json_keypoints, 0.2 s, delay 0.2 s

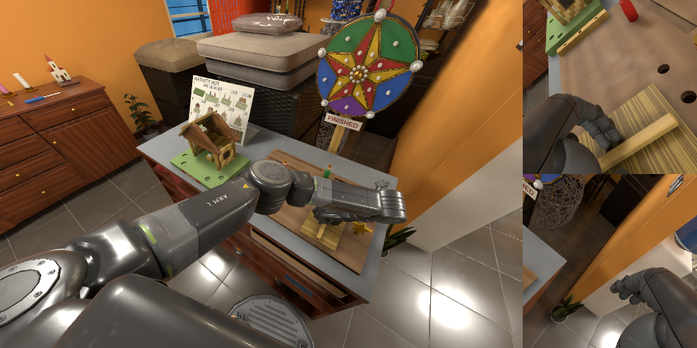R 382 -398 461, 0 0 -100, 98 -17 0, 96, tips 15 -12 123, 21 106 124, 4 106 125, -13 107 122, -28 104 102. L 438 -87 45, 1 0 -100, -25 -97 0, 30, tips 15 -24 124, 24 -69 125, 6 -69 125, -10 -41 66, -21 -39 59. Base. Head 20 46. Camera 74 24 608, 64 24 -73, 34 -94 -1
{"right": {"points": [381.7, -398.1, 580.8, 324.9, -388.0, 460.7, 439.1, -408.1, 460.9], "thumb": [15.0, -12.0, 123.1], "index": [21.1, 105.6, 124.2], "middle": [3.9, 106.3, 125.3], "ring": [-12.5, 106.7, 121.6], "little": [-28.2, 104.4, 102.2]}, "left": {"points": [437.6, -86.3, 164.7, 432.2, -110.6, 44.7, 444.7, -62.4, 44.7], "thumb": [15.1, -24.3, 124.0], "index": [23.7, -69.1, 125.1], "middle": [6.1, -69.2, 125.3], "ring": [-9.9, -40.7, 66.3], "little": [-21.1, -39.2, 59.4]}, "base": [0.0, 0.0, 0.000], "head": [0.349, 0.804]}

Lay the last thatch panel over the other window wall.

{"right": {"points": [381.8, -397.9, 580.8, 325.0, -387.8, 460.6, 439.3, -408.0, 460.9]}, "left": {"points": [437.7, -86.0, 164.5, 433.4, -106.2, 44.6, 443.7, -66.4, 44.5], "thumb": [15.1, -28.3, 124.0], "index": [23.7, -65.1, 125.1], "middle": [6.1, -64.2, 125.3], "ring": [-9.9, -40.7, 66.5], "little": [-21.6, -39.2, 58.7]}, "head": [0.348, 0.803]}
